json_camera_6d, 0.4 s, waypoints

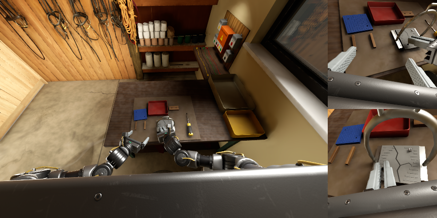R -12 140 818, -29 -31 91, 94 -29 21, 8. L -158 172 734, 31 -30 90, 93 31 -21, 110. Base. Head -2 55. Camera 818, 0 -57 -82
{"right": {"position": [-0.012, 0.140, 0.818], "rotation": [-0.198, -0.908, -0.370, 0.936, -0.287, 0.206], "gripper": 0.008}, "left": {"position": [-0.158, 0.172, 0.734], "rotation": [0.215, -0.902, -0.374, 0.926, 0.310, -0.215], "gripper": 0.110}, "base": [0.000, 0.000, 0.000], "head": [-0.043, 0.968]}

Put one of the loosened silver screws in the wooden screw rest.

{"right": {"position": [0.081, 0.110, 0.774], "rotation": [-0.337, -0.841, -0.423, 0.862, -0.457, 0.221], "gripper": 0.000}, "left": {"position": [-0.158, 0.172, 0.734], "rotation": [0.215, -0.902, -0.374, 0.926, 0.310, -0.215], "gripper": 0.110}, "base": [0.000, 0.000, 0.000], "head": [-0.044, 0.967]}
